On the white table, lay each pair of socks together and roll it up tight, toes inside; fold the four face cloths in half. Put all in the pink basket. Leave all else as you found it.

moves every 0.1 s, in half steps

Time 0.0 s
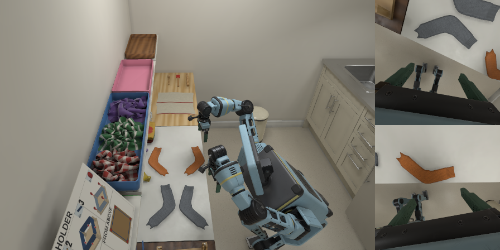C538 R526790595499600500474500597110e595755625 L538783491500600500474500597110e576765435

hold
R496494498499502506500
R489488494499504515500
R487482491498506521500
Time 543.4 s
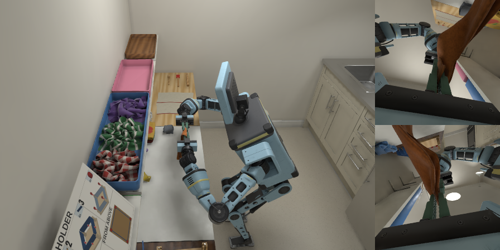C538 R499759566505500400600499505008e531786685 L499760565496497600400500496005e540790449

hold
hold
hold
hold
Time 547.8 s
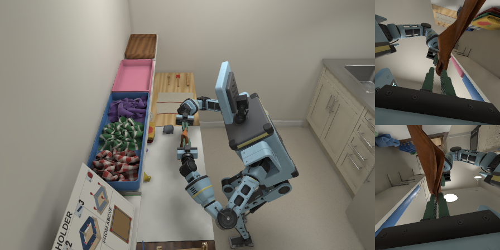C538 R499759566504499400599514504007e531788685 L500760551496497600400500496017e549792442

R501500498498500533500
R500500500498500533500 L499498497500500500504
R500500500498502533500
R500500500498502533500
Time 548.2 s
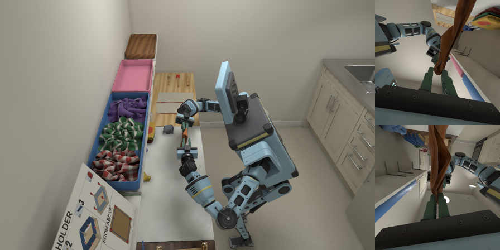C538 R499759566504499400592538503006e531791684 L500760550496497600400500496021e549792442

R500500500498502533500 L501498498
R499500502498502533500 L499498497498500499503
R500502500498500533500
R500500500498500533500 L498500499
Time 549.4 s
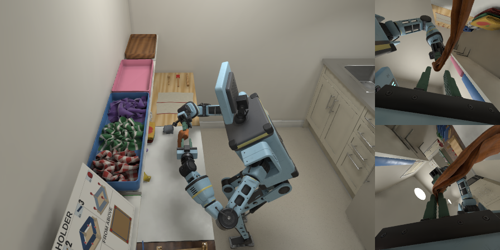C538 R499759566504496400541591498006e532800679 L500759549496498600400500496032e550790441

R501500498498502533500
R502500501498502533500 L499500497499500502503
R502500501498500533500 L501500498
R500500500498500533500e501508494 L499498497
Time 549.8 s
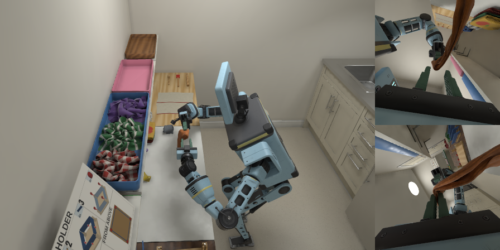C538 R499759566504495400517598496006e532803677 L500759549496498600400499496035e550790441

R500500500498502533500
R500500500497502530500
R500500500499500520500 L500500500
L500500500498500499503
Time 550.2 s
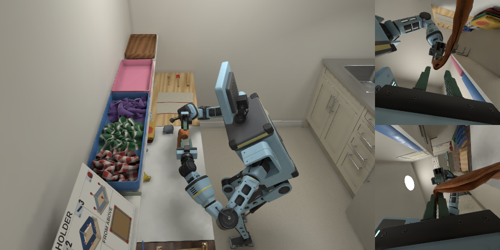C538 R499759567504495400499600494006e533805675 L499759548496498600400500496035e550790441

hold
L500500500
hold
hold
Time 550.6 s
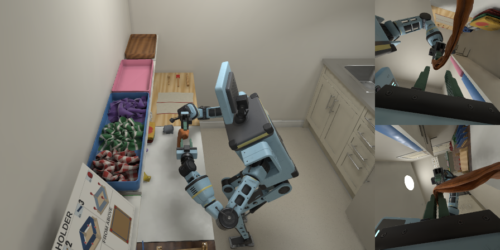C538 R499759567505495400499600495006e533805675 L499759548496499600400500496038e550789441

hold
hold
R501500498500500513500
R501500498501502528500 L499498497500500500503
R500500500500502534500
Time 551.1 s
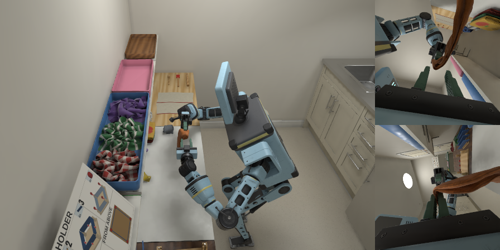C538 R499759566505495400489599495006e533805675 L499759548496499600400500496039e550789440

R499500502500500534500 L499498497500500500504
R500502500500500534500
R500500500500502534500 L499498497
R502500501498502533500
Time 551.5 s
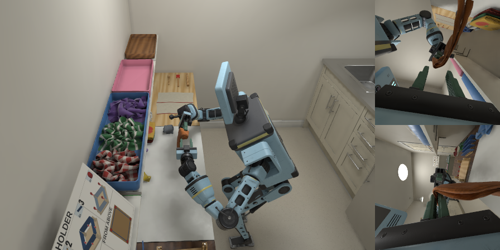C538 R499759566505496400464593494006e533807672 L499758548496499600400500496043e550789440

R500500500499500531500 L499498497500498500504
R500500500501500532500
R500500500500500534500 L499500497500500500500
R500500500500502534500
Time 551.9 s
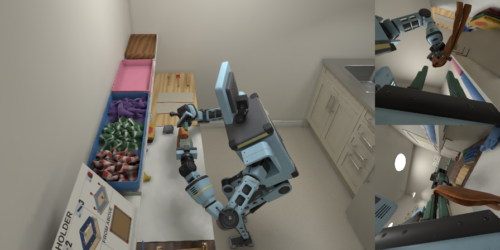C538 R499759567506496400442582493006e532809670 L499758547495499600400500495047e550789440

R500500500500502534500 L498498499500500500503
R501500498501500532500e498500499
R501500498501500532500 L499498497
R500500500498502533500
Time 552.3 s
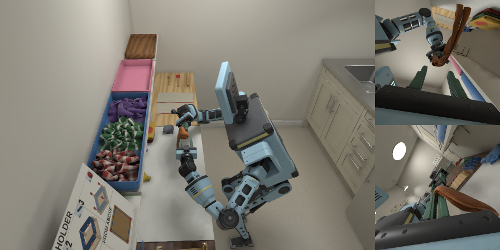C538 R499759566506498400424565494006e532809669 L499758547495499600400500495050e550789440

R500500500498502533500 L499500497498500499504
R500500500500500534500 L499500497
R500500500501500532500 L499498497
R500500500501502532500
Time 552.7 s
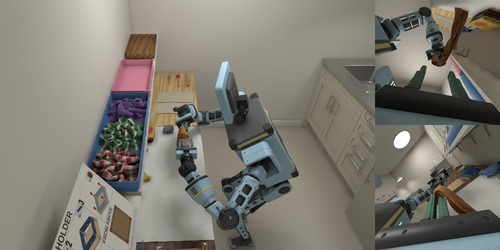C538 R499759566506498400410544494006e532811668 L499757546495500600400500495054e550788440

R500500500500502534500 L499498497500500500504
R500500500500500534500
R500500500499500531500
R500500500498500533500 L499498497
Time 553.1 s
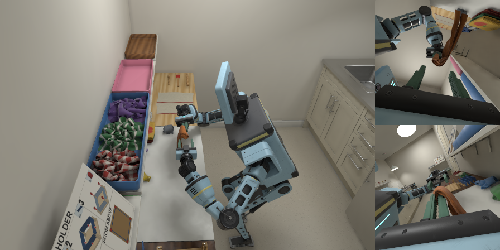C538 R499759566505499400402520494006e532812666 L499757546495500600400500495058e550788440

R500500500501500532500
R500500500500502525500
R500500500499502518500 L500500500500500500503
R500500500
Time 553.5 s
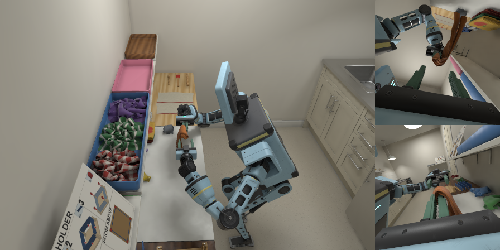C538 R499759566505499400400500495006e532813665 L499757546495500600400500495060e550788439

hold
hold
hold
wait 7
L497500501499500493500
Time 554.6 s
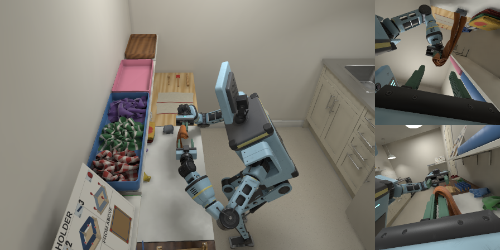C538 R499759566505500400400500495006e532813665 L499757546495500600400500495061e550788439

L496502503500500484506
L496502507501500478500
L495504509501500473504
L495504509501500469500
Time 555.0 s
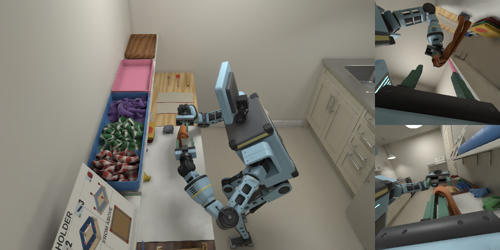C538 R499759566505500400400500495006e532813665 L498757547495500600401516495071e549787440

L495504509501500469504
L496502512501500469500
L496502516500500470500
L496504520501500480500
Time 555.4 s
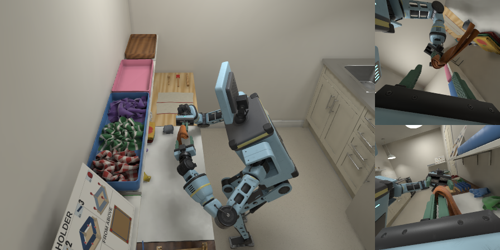C538 R499759566505500400400500495006e532813665 L497758549495500600408539496075e547785440

L497502528500500491500
L497502535
L498500538
L498502538
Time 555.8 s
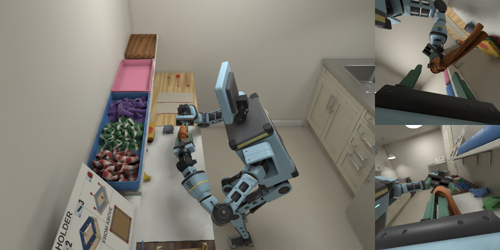C538 R499759566505500400400500495006e532813665 L496758557495500600410542496075e543784444

L499502536500500500497
L500502530500500500496
L501500523
L500500513500500500497
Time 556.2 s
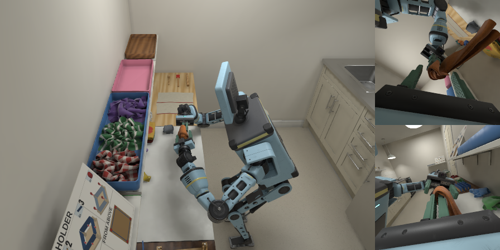C538 R499759566505500400400500495006e532813665 L496759563496500600410542496071e539784447

hold
L500500500500500500497
hold
L502500501500500500497
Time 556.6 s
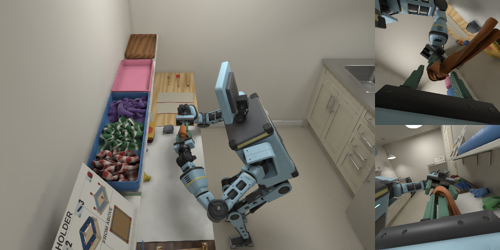C538 R499759566505500400400500495006e532813665 L496759564496500600410542496065e538784448

hold
L500500500500500500497
hold
L500500500500500500497
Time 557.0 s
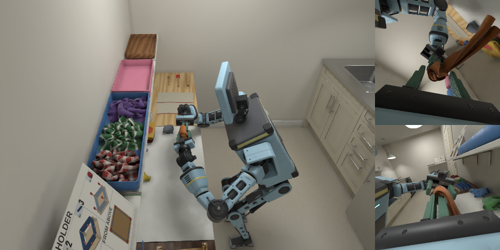C538 R499759566505500400400500495006e532813665 L496759564496500600410542496059e538784448

hold
hold
hold
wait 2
L500500500500500500497
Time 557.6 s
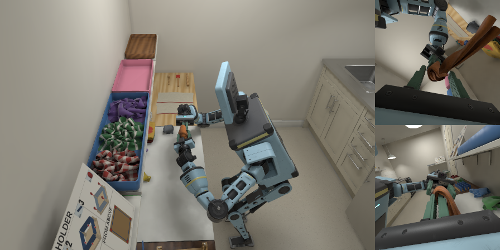C538 R499759566505500400400500495006e532813665 L496759564496500600410542496056e538784448

hold
L500500500500500500497
hold
L500500500500500500497
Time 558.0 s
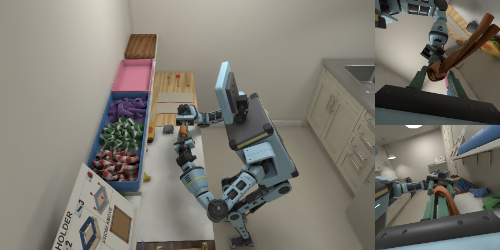C538 R499759566505500400400500495006e532813665 L496759564496500600410542496047e538784448

hold
L500500500500500500497
hold
L500500500500500500497
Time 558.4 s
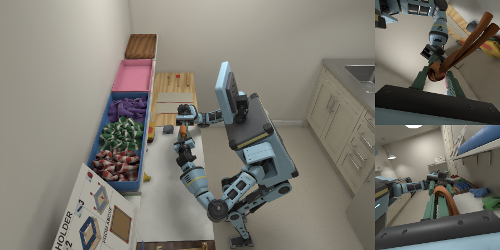C538 R499759566505500400400500495006e532813665 L496759564496500600410542496041e538784448

hold
L500500500500500500497
hold
L500500500500500500497
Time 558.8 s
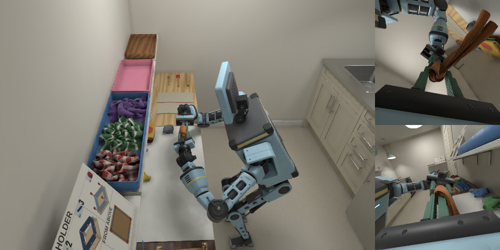C538 R499759566505500400400500495006e532813665 L496759564496500600410542496035e538784448

hold
hold
hold
L500500500500500500497
L500500500500500500496
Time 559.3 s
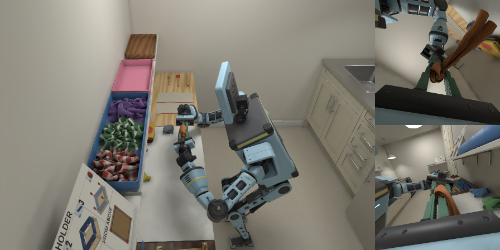C538 R499759566505500400400500495006e532813665 L496759564496500600410542496032e538784448

L500500500500500500497
hold
L500500500500498500497
hold
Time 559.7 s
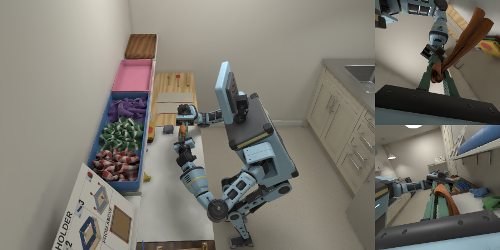C538 R499759566505500400400500495006e532813665 L496759564495500600410542496027e539784448

hold
hold
hold
hold
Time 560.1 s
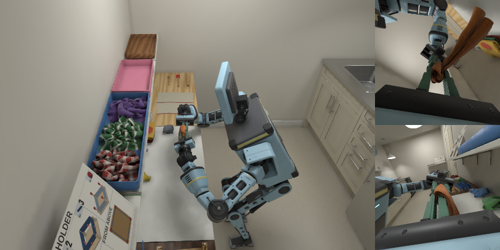C538 R499759566505500400400500495006e532813665 L496759564495500600410542495027e539783448

hold
hold
L500500500500500500497
L500500500500500500508
L498500499500500500497
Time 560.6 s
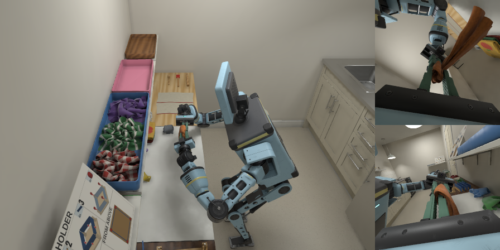C538 R499759566505500400400500495006e532813665 L496759564495500600410542495025e539783448

hold
L500502500500500500497
hold
L500500500500500500497
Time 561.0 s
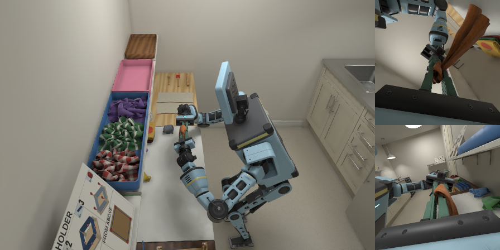C538 R499759566505500400400500495006e532813665 L496759564495500600409542496020e539784448

hold
hold
hold
hold
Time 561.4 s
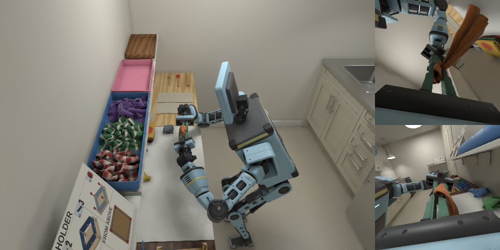C538 R499759566505500400400500495007e532813665 L496759564496500600409542496018e539784448

hold
hold
hold
hold
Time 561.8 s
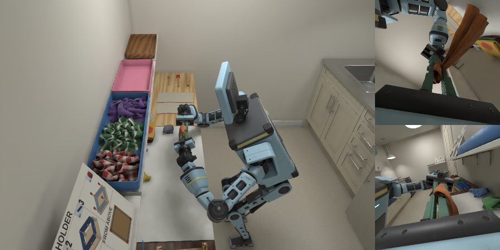C538 R499759566505500400400500495007e532813665 L496759564496500600409542496018e539784448

hold
hold
R500500500499500502510
R500500500499500502507
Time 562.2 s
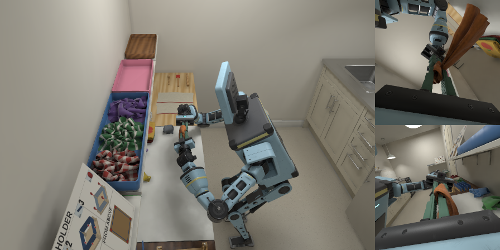C538 R499759566504500400400500496008e532813665 L496759564496500600409542496018e539784448

hold
R500500500 L500500500500500500497
L500500500500500500508
L500500500500500500497
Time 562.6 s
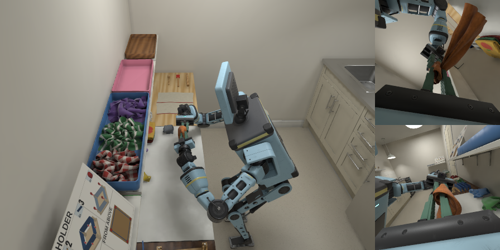C538 R499759566505499400400499495014e532813665 L496759564495500600409542496016e539784448

R501500503
R500500509
R499500518
R499500527
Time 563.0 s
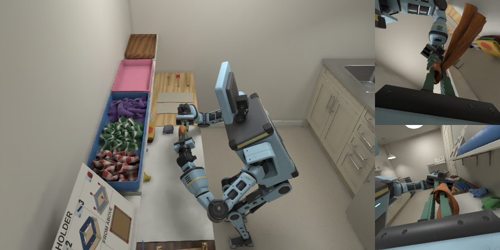C538 R499759568505499400400499495014e533813666 L496759564495500600410542496014e539784448

R499500531
R499500531
R499500531
R499500531
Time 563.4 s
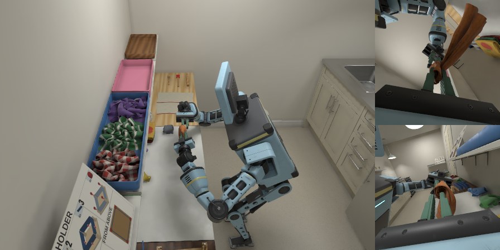C538 R499759575504499400400499496014e536813670 L496759564495500600410542496014e539784448

R498500529
R500500521
R501500512
R500500504
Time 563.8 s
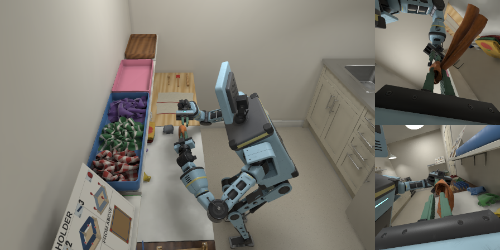C538 R498759580504499400400499496014e538813672 L496759564495500600410542496014e539784448

hold
hold
hold
R500500500501500494503e500492509 L500500500500500509500
R501500503501500485505 L500500500500498516500
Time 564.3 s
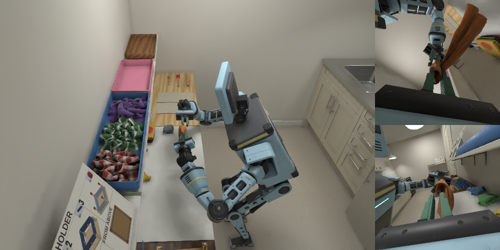C538 R498759580505500400400501495017e538813673 L496759564495500600408540496014e539784448

R500498504502500479500 L500500500500498525500
R499498506503500472500 L500500500501498532500
R497498505503500470500 L502500501500498534500e501510503
R498500504503500470505 L502500501500498534500
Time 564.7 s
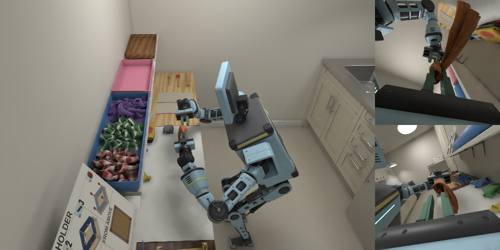C538 R498758581504501400402521496019e538810676 L496759564494499600402520494014e539786448

R500498504503500472500 L500500500502498535500
R500498504503502472503 L500502500503498533500
R499498506503502470500 L502500501501498532500
R500498504503500470503 L502500501500498534500
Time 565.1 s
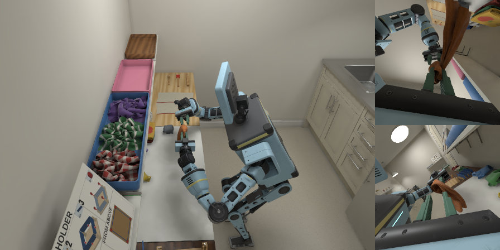C538 R498758582504503400409542497027e538808678 L496759564493497600400494492014e540790449

R499500506503500470500 L500500500500498534500
R500500504502500471503 L500500500501498532500
R500498504502500471500 L502500501501498532500e503514506
R500498504504502471500 L502500501500498534500
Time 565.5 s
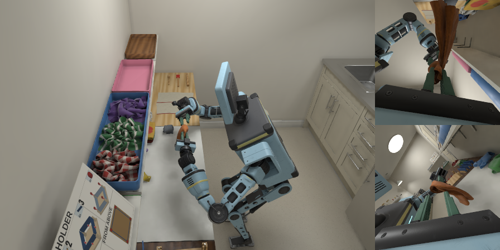C538 R498758583505504400421561498033e538805681 L496759564492495600405470491014e540794451

R499498506504502471500 L500500500502498535500
R500498504502500471505 L502502501502498535500
R500498504503500470500 L500500500501498532500
R499498506503500470503 L502500501501498532500
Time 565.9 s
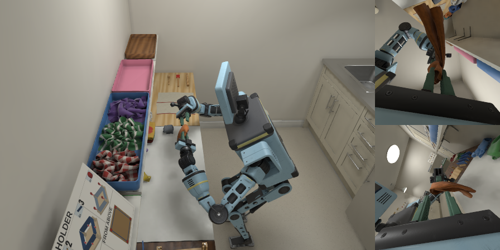C538 R498758584505506400436577501038e538802683 L496759564492493599416447489014e541798453

R499498506502500471500 L502500501500498534500
R498500504503502472500 L502500501500498534500
R499500502504502471500 L500500500502498535500
R499498502503504470504 L502500501502498535500e502516508
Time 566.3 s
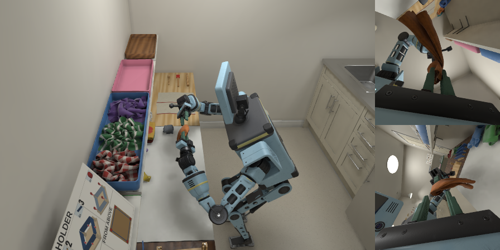C538 R497757585505507400455589504041e538800685 L497759564493490599433427488014e541802456

R499496502502504471500 L500500500501496532500
R499498502502504471500e504484514 L500500500501496532500
R497498501502504471500 L502500501501498532500
R497498501502504471503 L502500501500498534500
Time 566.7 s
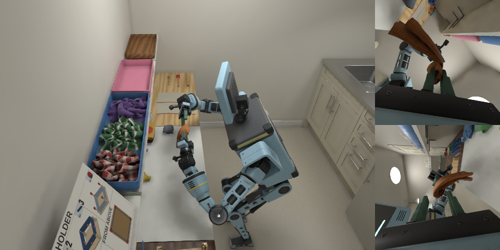C538 R497757586504508400476597507045e539796688 L497759564493488599453413486014e542806458

R497498501502504471500 L502500501500498534500
R499498502500504470500 L500500500502498535500
R499498502502502471500 L502502501501498532500
R499498502503502474500 L502500501500498530500
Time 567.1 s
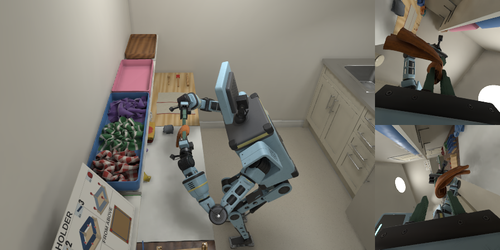C538 R497756586503508400498600508048e539794689 L497759564495487599477404486014e542809461

R499498502501502482500 L502500501501498519500
R500500500499502493503 L500500500
L501500498499500502500
hold
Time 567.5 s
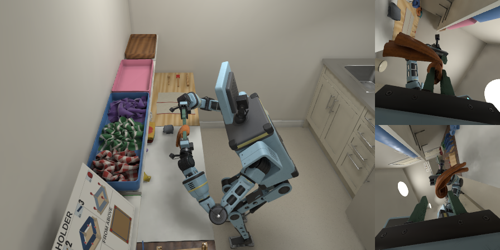C538 R497756586502509400506599509051e539793690 L497759564495486599486402486014e543811462

L500500500500500500500
hold
hold
hold
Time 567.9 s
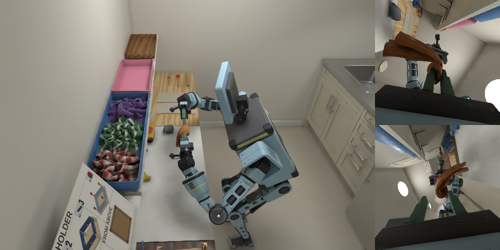C538 R497756586502509400506599509051e539793690 L497759564495486599486402486014e543811462

hold
hold
hold
R500500500501500489500 L500500500501498514500
R499498502502502476503 L500500500501494528500
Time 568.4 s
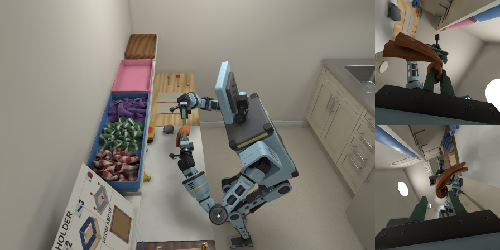C538 R497756586503509400509599509051e539793690 L497759564495486599490402485014e543811462

R497498501503504470500 L500500500500492534500
R497498501503504470500 L502500501500494534500
R499498502502504471500 L500500500501494532500
R499498502502504471504e503480511 L500500500501494532500
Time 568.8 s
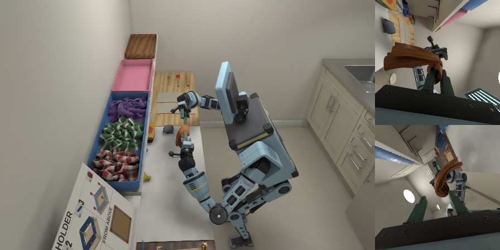C538 R496756586502510401531595510054e539790692 L497760564494484599515402485014e544814465

R499496502502504471500 L502500501500494534500
R499498502502504471500 L502500501500492534500
R499498502502504471500 L500500500501492532500
R497498501503504470503 L500500500501494532500
